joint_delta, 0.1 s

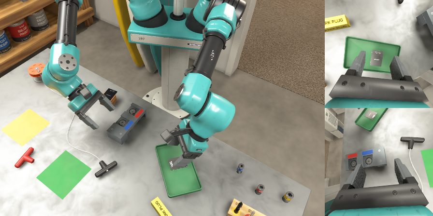R joints -2 54 64 34 51 -86, 793 -133 84, 23 71 -66, 93 -37 -8, 73. L joints -7 68 38 6 62 -63, 875 128 74, 20 -45 -87, -91 -42 1, 63. Camera 1279 156 765, -63 -12 -77, -18 98 0

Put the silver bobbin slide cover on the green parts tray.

R512471512494521501521 L502459537453524519530
